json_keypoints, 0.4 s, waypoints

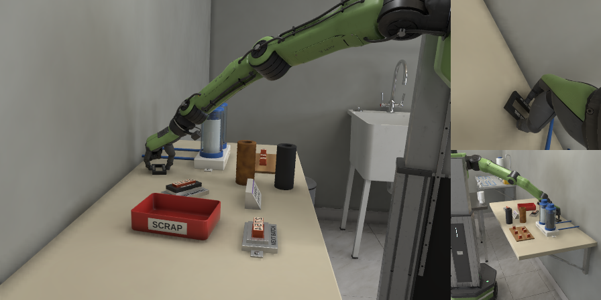R -57 -822 15, -28 -20 -94, 56 -83 1, 24, tips 14 19 124, 14 71 125, 6 44 67, -10 41 59. Base. Camera 976 -188 376, -90 -36 -24, -37 93 4
{"arm": {"points": [-22.8, -798.1, 127.2, -69.1, -803.8, 14.5, -44.4, -840.2, 14.7], "thumb": [13.9, 18.7, 124.3], "index": [14.1, 71.4, 125.3], "middle": [6.3, 43.8, 66.6], "ring": [-10.2, 41.2, 59.1]}, "base": [0.0, 0.0, 0.000]}

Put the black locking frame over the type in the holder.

{"arm": {"points": [-22.8, -798.9, 155.9, -64.9, -810.7, 43.2, -48.4, -835.0, 43.4], "thumb": [16.3, 34.7, 121.3], "index": [17.1, 56.4, 122.3], "middle": [6.3, 44.9, 62.9], "ring": [-10.3, 42.6, 55.6]}}
